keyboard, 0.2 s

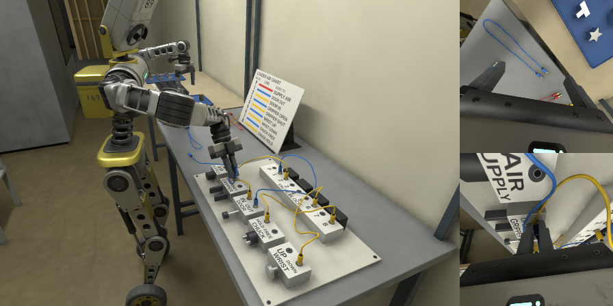R 14 543 820, 31 85 -42, 82 0 58, 11. L -245 425 1543, 0 100 0, 52 0 85, 110. Base. Camera 1491, 0 49 87, 100 0 0

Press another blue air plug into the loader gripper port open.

R> r7 x11
